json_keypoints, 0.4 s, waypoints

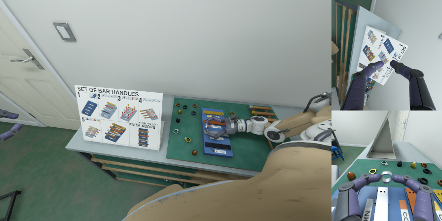R 314 -372 883, 54 79 -28, 83 -56 3, 24, tips 0 -21 130, 0 19 130. L 463 271 1130, 55 -51 -67, 77 0 64, 14, tips 0 16 146, 0 -15 147. Base. Head -26 49. Camera 88 -35 1413, 59 -29 -75, -44 -90 0
{"right": {"points": [248.3, -467.3, 916.4, 295.5, -360.1, 882.2, 331.8, -384.7, 883.4], "thumb": [0.0, -21.0, 129.7], "index": [0.0, 19.4, 130.1]}, "left": {"points": [397.1, 331.6, 1210.1, 475.8, 270.9, 1140.8, 449.7, 271.0, 1119.4], "thumb": [0.0, 15.6, 145.8], "index": [0.0, -14.8, 146.7]}, "base": [0.0, 0.0, 0.000], "head": [-0.452, 0.850]}

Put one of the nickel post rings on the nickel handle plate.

{"right": {"points": [235.4, -474.0, 899.3, 288.9, -369.1, 871.9, 313.2, -385.7, 871.9], "thumb": [0.0, -16.8, 127.7], "index": [0.0, 13.9, 128.1]}, "left": {"points": [396.5, 331.5, 1210.8, 475.1, 271.3, 1141.0, 449.1, 271.6, 1119.6], "thumb": [0.0, 15.7, 145.8], "index": [0.0, -14.6, 146.9]}, "base": [0.1, 0.1, 0.001]}
